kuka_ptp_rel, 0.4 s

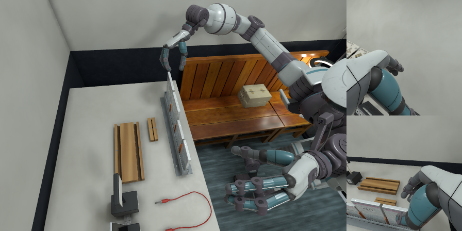R joints 142 75 -86 103 108 -62 36, 736 -336 280, -8 54 -84, 100 9 -4, 39, tips 21 28 153, 30 88 155, 5 88 155. L joints 11 116 57 143 38 -85 150, 649 242 461, 89 -29 -36, -43 -81 -41, 119, tips 21 14 152, 30 -130 154, 6 -130 154. Torso joints 268. Base. Camera 831 381 848, -10 -59 -80, -100 6 8

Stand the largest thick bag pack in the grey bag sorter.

R: PTP_REL {A1 2.72, A2 7.82, A3 1.82, A4 4.95, A5 2.62, A6 -5.16, A7 -1.22}
R: GRIP(72.9)
R: SET_thumb({thumb_x -0.1, thumb_y -14.1, thumb_z 0.1})
R: SET_index({index_x -0.2, index_y 13.7, index_z 0.1})
R: SET_middle({middle_x 0.0, middle_y 14.3, middle_z 0.1})
L: PTP_REL {A1 -0.16, A2 -0.08, A3 -0.14, A4 -0.06, A5 -0.20, A6 0.13, A7 0.02}
